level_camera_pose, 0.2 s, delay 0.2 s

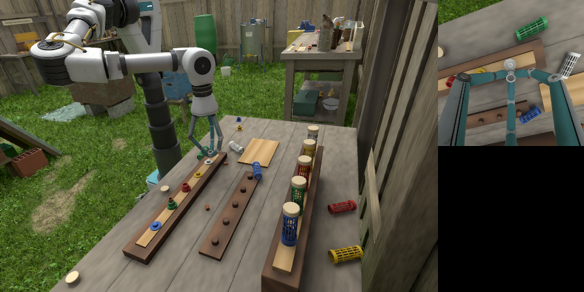R -68 431 696, 0 100 0, 95 0 31, 14, tips 0 -14 199, 12 7 199, -11 7 199. Base. Camera 1303, -5 51 86, 100 9 0
R483608424500600500595500531014t500500500i500500500m500500500 B500500500

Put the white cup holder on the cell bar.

R482608424500600500595500531000t500509497i490493496m512492495
